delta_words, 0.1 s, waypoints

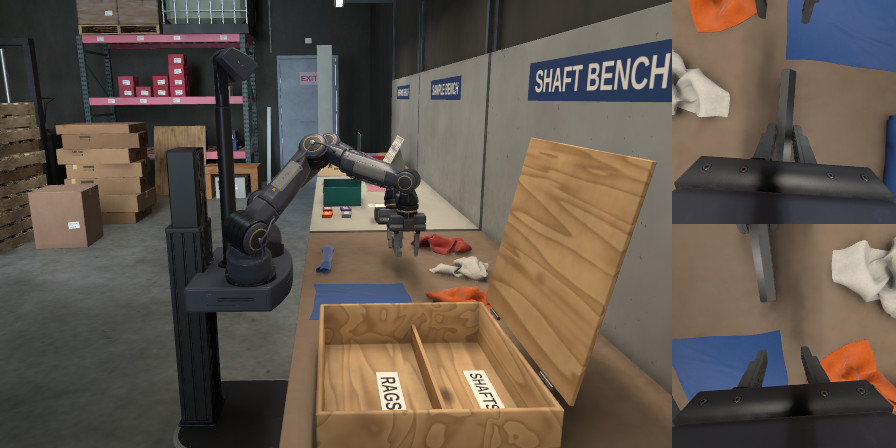R 214 467 1572, 0 100 0, 100 0 0, 48. L 199 488 1736, 0 91 -41, -100 -1 -1, 23. Base. Camera 1374, 0 23 97, 100 1 0

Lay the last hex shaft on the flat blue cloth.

R right 0 tipaway 0 L up 2 tipaway 0 close 23 B476416499
